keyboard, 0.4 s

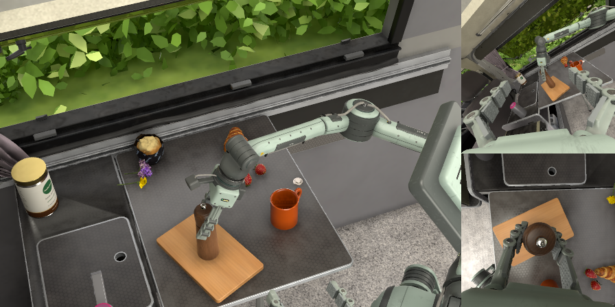R -118 1195 961, -41 91 -3, -7 0 100, 45. L 81 992 643, -40 7 91, 87 35 35, 116. Camera 1323, -3 71 71, 100 4 0

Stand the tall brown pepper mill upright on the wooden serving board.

R> s1 z30
